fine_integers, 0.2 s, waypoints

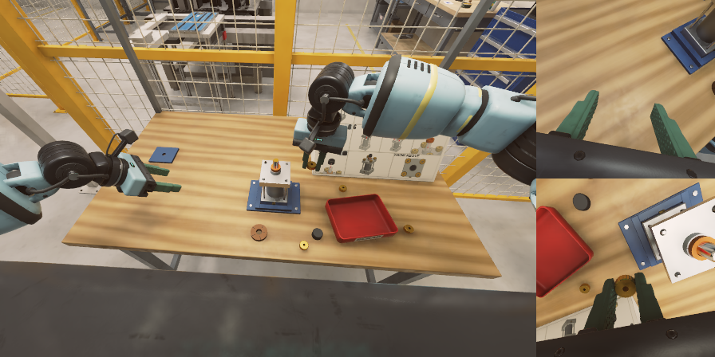R 496 -91 166, 0 0 -100, 23 97 0, 24. L 455 295 125, 45 -45 -77, -71 -71 0, 64. Base. Camera 133 4 558, 62 3 -78, 6 -100 0
49635,-9141,16649,3608,31198,34,2351,45547,29451,12487,25211,-10453,9112,6429,0,0,0

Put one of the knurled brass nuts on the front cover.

46924,-3414,20326,-4254,31135,-8,48,45544,29425,12436,25179,-10452,9254,6429,-2,-23,2
